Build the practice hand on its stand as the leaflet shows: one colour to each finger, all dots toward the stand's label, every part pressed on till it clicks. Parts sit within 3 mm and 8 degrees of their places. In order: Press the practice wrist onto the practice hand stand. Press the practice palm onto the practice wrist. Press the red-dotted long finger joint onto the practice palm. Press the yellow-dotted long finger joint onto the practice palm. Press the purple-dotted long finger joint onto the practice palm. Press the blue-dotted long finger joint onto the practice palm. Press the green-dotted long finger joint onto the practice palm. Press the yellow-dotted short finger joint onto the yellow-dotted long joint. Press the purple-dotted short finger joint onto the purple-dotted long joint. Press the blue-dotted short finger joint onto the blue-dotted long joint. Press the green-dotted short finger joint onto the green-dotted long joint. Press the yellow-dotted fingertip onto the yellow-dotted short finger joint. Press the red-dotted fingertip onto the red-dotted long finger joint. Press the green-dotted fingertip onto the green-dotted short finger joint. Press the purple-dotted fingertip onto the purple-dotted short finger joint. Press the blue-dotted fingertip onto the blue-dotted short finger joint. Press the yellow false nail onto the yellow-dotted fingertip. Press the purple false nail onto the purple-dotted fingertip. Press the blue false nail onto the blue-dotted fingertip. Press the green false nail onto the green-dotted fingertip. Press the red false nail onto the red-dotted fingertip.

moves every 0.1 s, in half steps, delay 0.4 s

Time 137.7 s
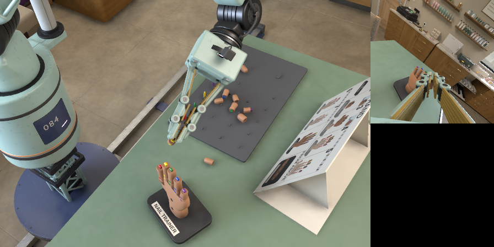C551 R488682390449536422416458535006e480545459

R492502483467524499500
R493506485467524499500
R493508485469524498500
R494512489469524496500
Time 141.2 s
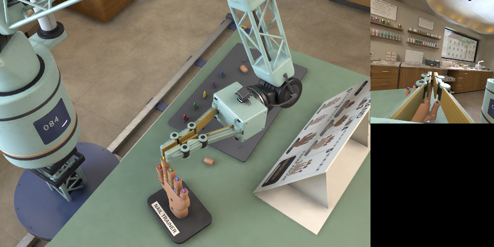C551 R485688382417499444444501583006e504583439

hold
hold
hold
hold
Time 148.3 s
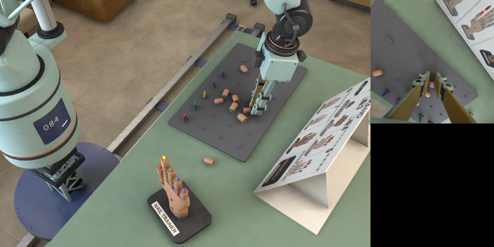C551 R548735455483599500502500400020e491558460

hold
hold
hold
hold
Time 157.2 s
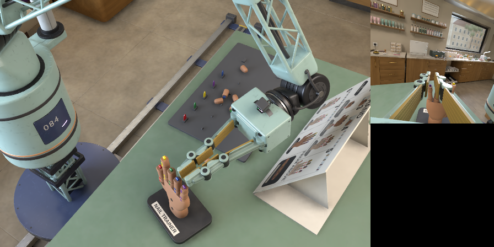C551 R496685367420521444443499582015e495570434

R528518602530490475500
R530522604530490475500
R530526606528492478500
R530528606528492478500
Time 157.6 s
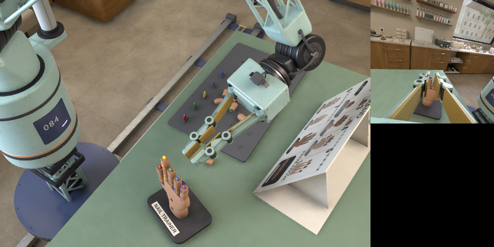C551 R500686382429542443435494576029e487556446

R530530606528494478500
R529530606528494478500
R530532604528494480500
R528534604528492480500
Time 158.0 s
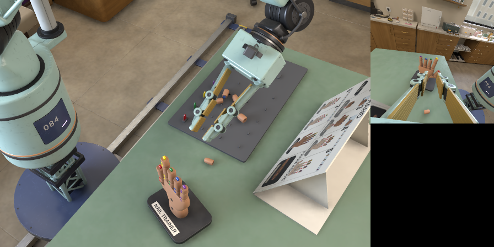C551 R506690404442561446427491568030e481546458

R530536602528492480500
R530538602528492480500
R530542602530492479500
R528542602530492477500
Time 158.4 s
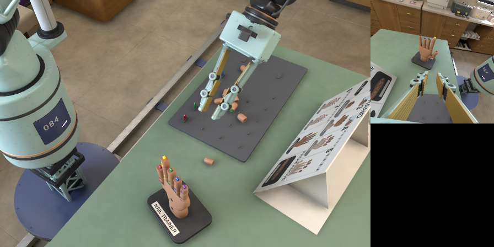C551 R512697426454576454422490561030e475540467

R527546601532492477500
R527548599532490477500
R525552591534490477500
R524554585535490474500
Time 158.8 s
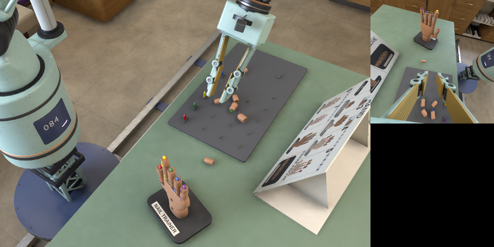C551 R518705447468588465416491554030e472537474

R521554571535490474500
R518550557533490475500
R511534534525492481500
R507516513516496488500
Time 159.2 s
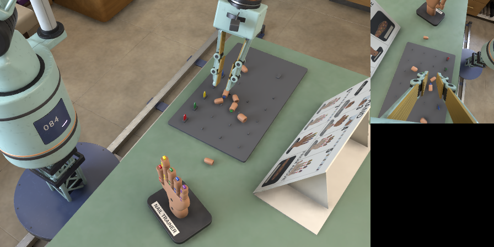C551 R523715467484597481411494545030e470536478

R503504504
R502504500
R500504502504500499500
hold
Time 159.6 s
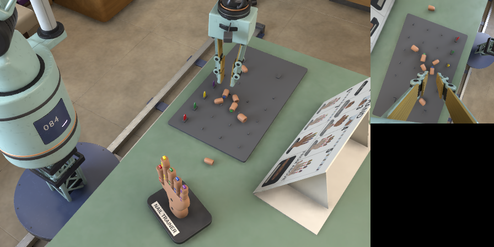C551 R526724478498600496408500538030e471536476

hold
hold
R500518502
R501534504
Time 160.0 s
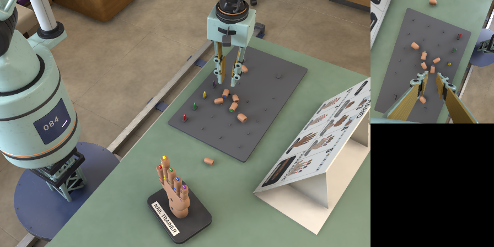C551 R526725478499600500408500538030e471536475

R501542504
R500534502502500498500
R500522500
R500516500
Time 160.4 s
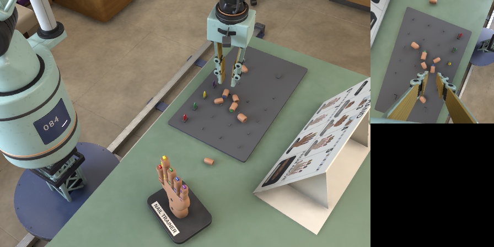C551 R526727478499600500408500538030e473538475

R500508500
R500506500
hold
R500502500
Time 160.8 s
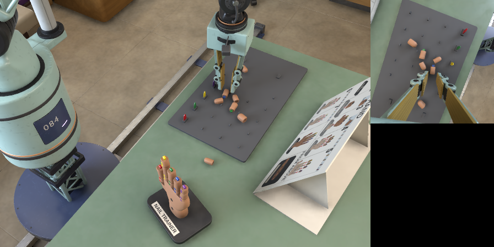C551 R527733478500600501408500538030e477542475

hold
R500500500500500500479
hold
hold
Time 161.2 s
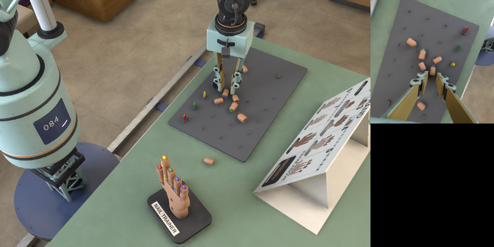C551 R527734479500600501408500538030e477542475

hold
hold
hold
hold
hold
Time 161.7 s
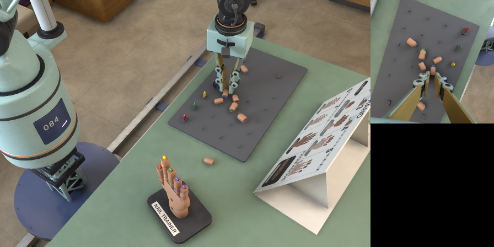C551 R527734479500600501408500538017e477542475

R500490500
R504478499
R516458499497500496500
R534448497497500495500
R560452494494500493500
R583470489494500491500
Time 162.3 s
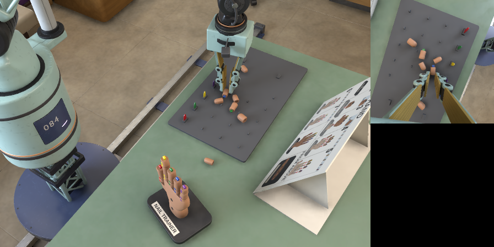C551 R527732479501600501408500538017e476541475

R591506487494500489500
R581534487493500487500
R558544492493500487500
R530538498496500489500
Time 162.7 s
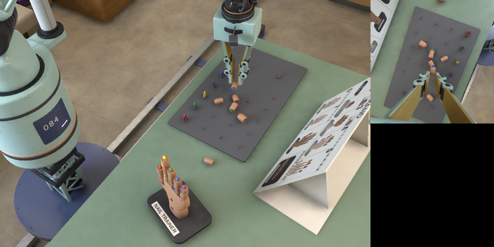C551 R538723477505600498408505538017e473538475

R512528499
R504524499
R500518500
R498512500
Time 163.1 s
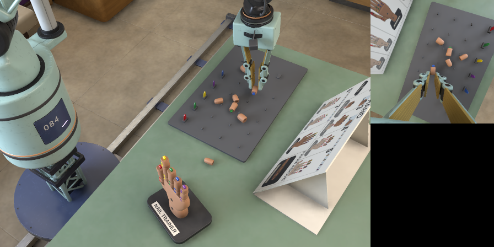C551 R551730476510599494408512538017e480545476

R498510500
hold
R500504500
hold
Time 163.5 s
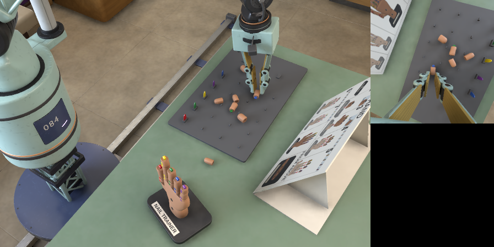C551 R551734475512599494408514538017e482548476

hold
hold
R500502500500500500513
hold
hold
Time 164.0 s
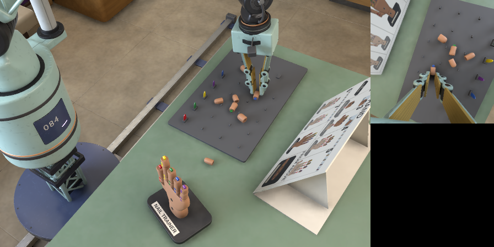C551 R551735475512599494408514538017e483548476

hold
hold
hold
hold
hold
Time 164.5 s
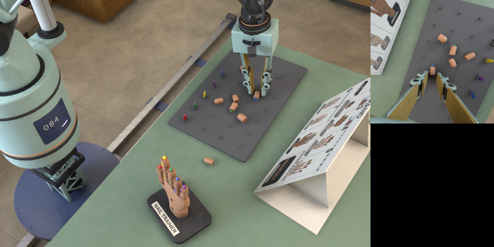C551 R551735475512599494408514538030e483548476

R500494500
R500484500
R500472500
R499462496
R497454484501500504500
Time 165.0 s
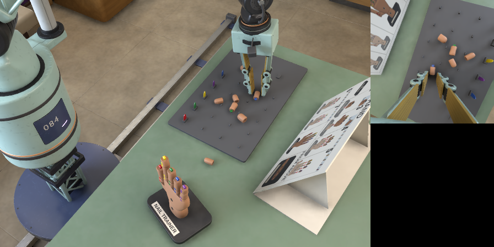C551 R551735475512599494408514538030e483548476

R492454471504498509500
R487472456507496515500
R485490446508494517492
R487504458507496513500
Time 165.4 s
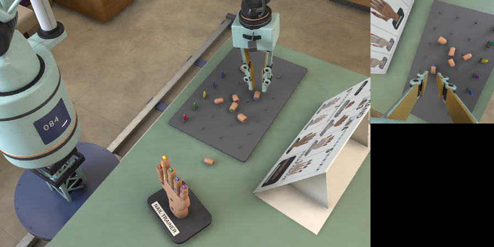C551 R551727474512599494408513538030e478543475

R493508475504498509500
R496506489
R499506494
hold
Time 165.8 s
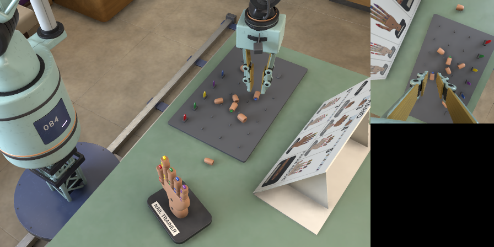C551 R548724465503600499406503535024e478542467

hold
hold
hold
R503508495506500507500
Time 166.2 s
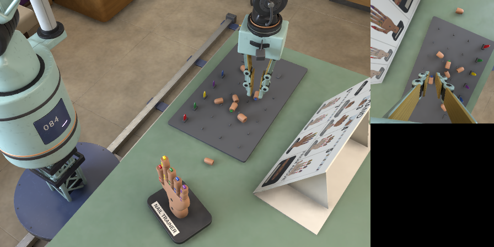C551 R547725464501600500406501535022e479544465

R505514495509502514500
R509520492512502518500
R505520497512502516500
R501530496508502511500
R498540500
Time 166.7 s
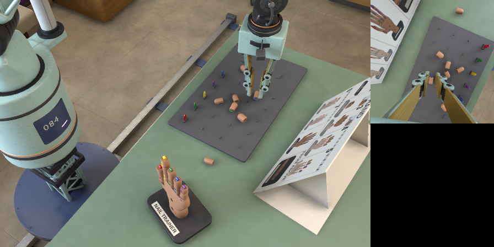C551 R547725463498600502406497535022e481546463

R496532503
R498518502
R498508500
hold
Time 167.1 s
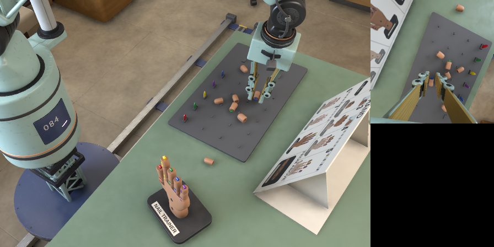C551 R548731462488599508408486536022e488554460

R500504500
hold
hold
R500500500500500500478
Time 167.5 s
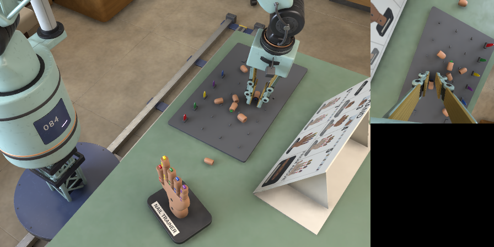C551 R548735463488599508408486536022e489555460

hold
hold
hold
hold
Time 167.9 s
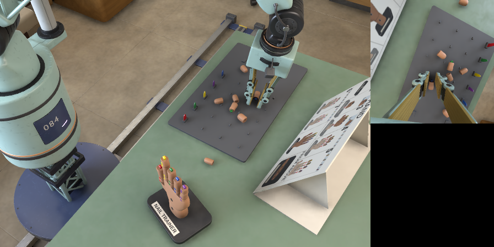C551 R548735463488599508408486536022e489556460

hold
hold
hold
R498492500
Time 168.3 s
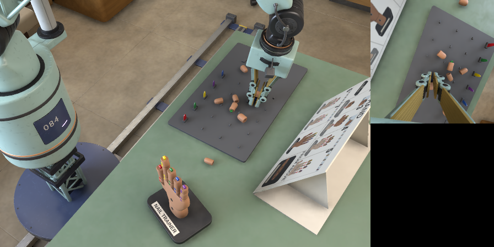C551 R548735463488599508408486536006e489556460

R498480498498500502500
R494460493493502506500
R488444484486504511500
R479432468477506517500
R472430453468506523500
R465430440465508526500
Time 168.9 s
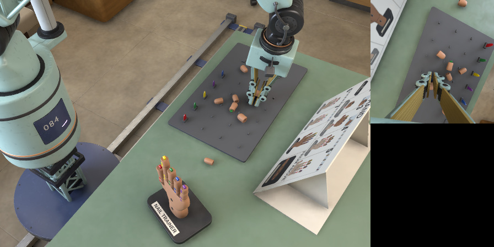C551 R548732462488599508408486536006e487553461

R459430431463508528500
R453436422463508528500
R452440416463508528500
R447444413463508526500
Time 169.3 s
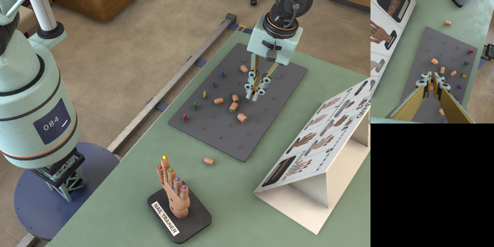C551 R543719455478597493411482543006e483548464

R446448409465506526500
R444452408465506526500
R443456406465508528500
R441460406465508528500
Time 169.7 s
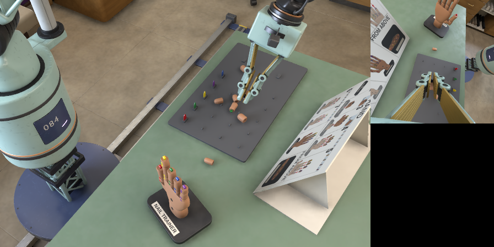C551 R533705439461589475418479553006e482547463

R441464404465506526500
R441466404465506526500
R441466402465506526500
R441472406465508528500
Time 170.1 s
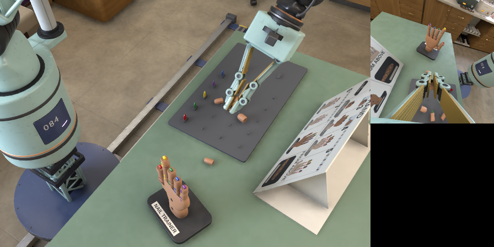C551 R522695420447575460424480562006e484549459

R442476408463508528500
R447480413463506528500
R450482417463506528500
R456488426463506526500
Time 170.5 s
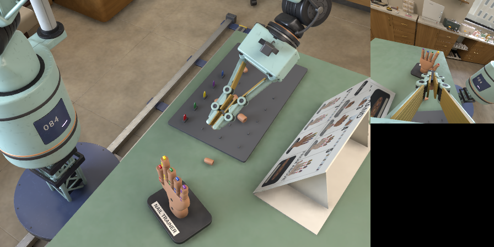C551 R510688400434555449431483571006e488555452

R459494433465506526500
R466500446465506528500
R472502455467506525500
R484502471475504519500
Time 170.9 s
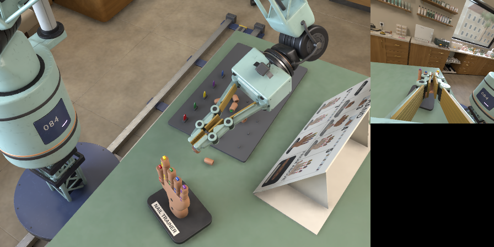C551 R499684383423531444439489578006e494566442

R491504486486500513500
R497502496493498506500
R498502498
R498500498500500500500
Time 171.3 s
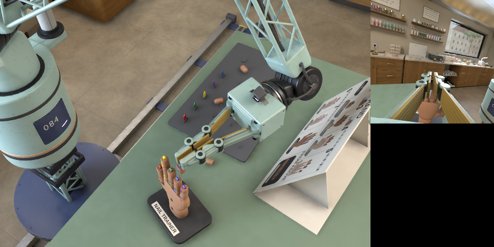C551 R493684372417505444444498583006e502581433

hold
hold
hold
hold
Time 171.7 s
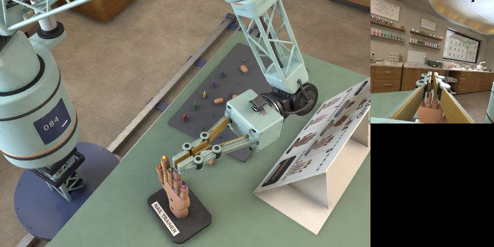C551 R492684371417499444444500583006e503583433

R500500500498500500500
R500500498
hold
R500502498
R502504500
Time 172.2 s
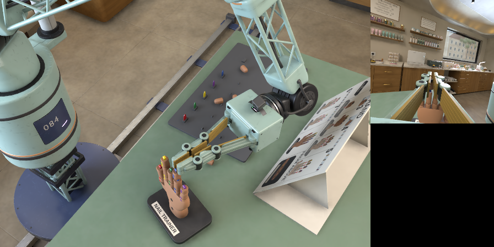C551 R492684371417499444444500583006e503583433

R502508500
R500510500
R500512500
R500514500
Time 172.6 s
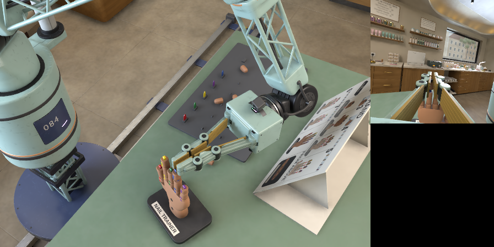C551 R492685371417499444444500583006e503584432

R500516500
R500518500
R500518500
R500516498
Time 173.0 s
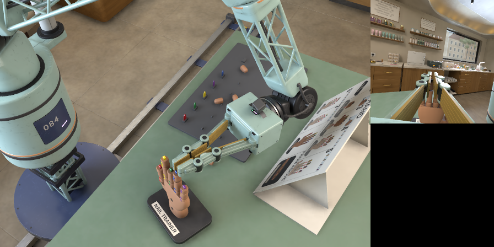C551 R492686371417498444444500583006e504586432

R500500498502500498500
hold
hold
hold
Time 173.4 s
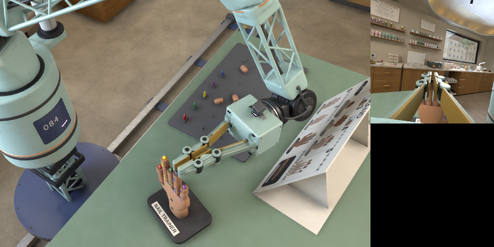C551 R492687371417497444444500583007e505588432

hold
hold
R500500500500500500513
hold
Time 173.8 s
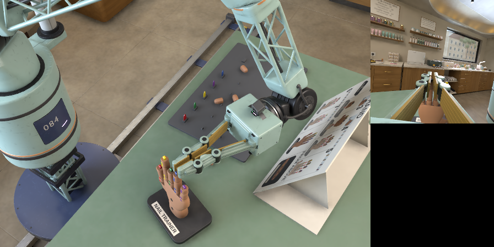C551 R492687371417499444444500583006e504586432

hold
hold
hold
hold
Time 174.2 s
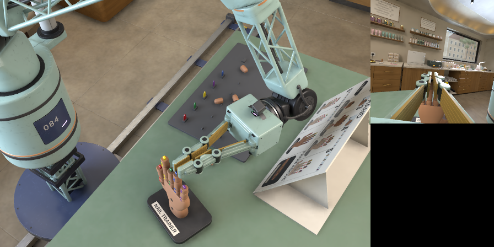C551 R492687371417498444444500583013e504587432

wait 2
R500490500
R500482500
R501470504504500497500
R504466507509498494500
R508472519518498486500
R512488528525496481500
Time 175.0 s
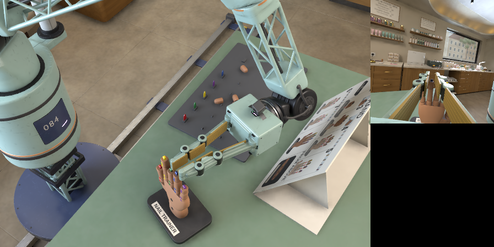C551 R492686371417498444444500583020e504585432

R519500541530496477500
R523506550532494475500
R529512559533496473500
R530518565533496473500
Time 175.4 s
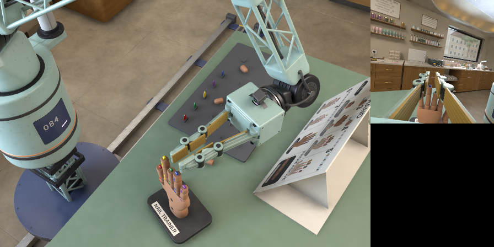C551 R493680373418508443443497582020e498573437

R533524571533496475500
R537528578535496474500
R540532582535496472500
R540536584535496472500
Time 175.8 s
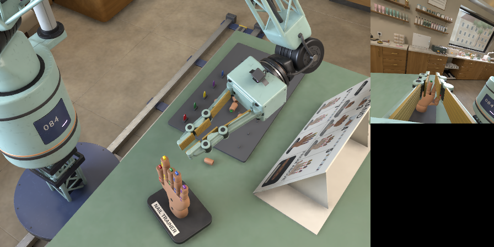C551 R498682384424533444438489578020e490559445

R541540587535496472500
R541544587537498472500
R541546589537498472500
R540550586537496472500
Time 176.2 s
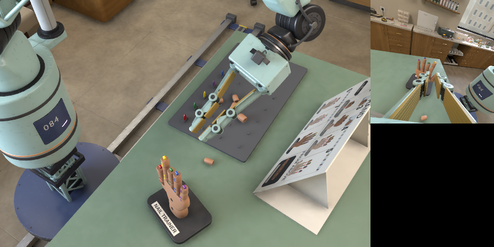C551 R505688400434557451432483571020e484550453

R539552586537496472500
R536552584539496471500
R537554578539496471500
R534554573539498471500
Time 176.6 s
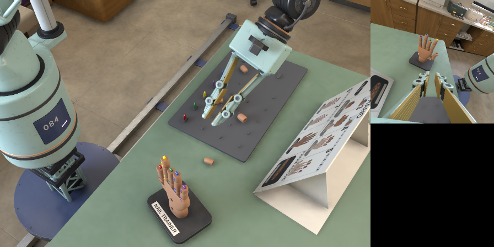C551 R514698419447577464426479564020e479545457

R528556566539498471500
R525558560539496473500
R519556551537496474500
R516550537533498475500
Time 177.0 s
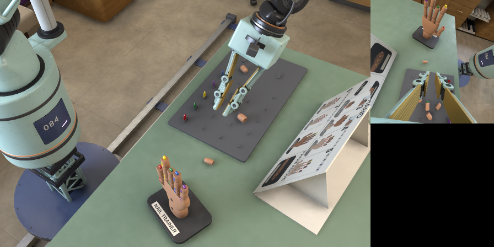C551 R521709436463591481420478556020e477542458

R508532521525500481500
R504516509516500487500
R500508502509500492500
R502506500507500494500
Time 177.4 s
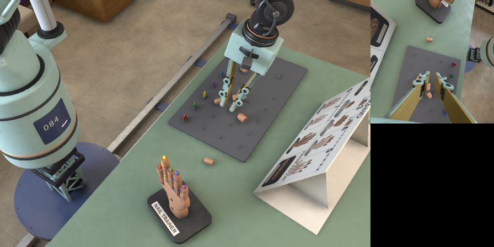C551 R526721448478598502414480548020e476542453

R502506502
R500504502
hold
hold
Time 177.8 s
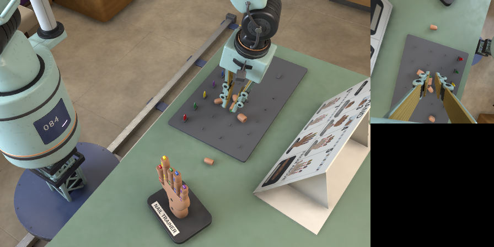C551 R527724450486598511413482545020e476542450

hold
R500518502499500496500
R500534502499500494500
R497542505
